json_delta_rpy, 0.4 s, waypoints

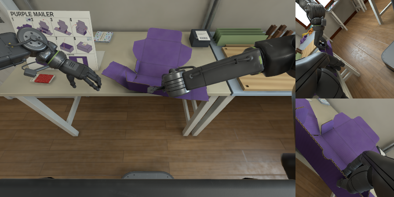R 488 -73 916, 8 0 -100, 100 -1 8, 0, tips 14 35 104, 18 45 106, 4 43 104, -10 41 101, -23 39 91. L 451 247 976, 0 -2 -100, 11 99 -2, 81, tips 13 10 103, 18 -89 104, 3 -89 106, -10 -89 102, -24 -87 86. Base. Head 0 55. Camera 125 1 1373, 56 0 -83, 0 -100 0

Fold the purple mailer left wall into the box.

{"right": {"position": {"x": -13.4, "y": 16.8, "z": -31.8}, "rotation": {"roll": 0.0, "pitch": -8.4, "yaw": 0.1}, "thumb": {"thumb_x": 3.7, "thumb_y": 34.3, "thumb_z": -20.8}, "index": {"index_x": -2.9, "index_y": -25.2, "index_z": -13.0}, "middle": {"middle_x": 0.3, "middle_y": -6.3, "middle_z": -3.5}, "ring": {"ring_x": 0.7, "ring_y": -1.7, "ring_z": -0.7}, "little": {"little_x": -0.2, "little_y": 0.4, "little_z": 0.3}}, "left": {"thumb": {"thumb_x": -0.1, "thumb_y": 0.0, "thumb_z": 0.0}, "index": {"index_x": -0.1, "index_y": 0.0, "index_z": 0.0}, "middle": {"middle_x": 0.0, "middle_y": -0.1, "middle_z": 0.0}, "ring": {"ring_x": -0.2, "ring_y": 0.5, "ring_z": 0.2}, "little": {"little_x": -0.3, "little_y": -0.5, "little_z": -0.6}}}
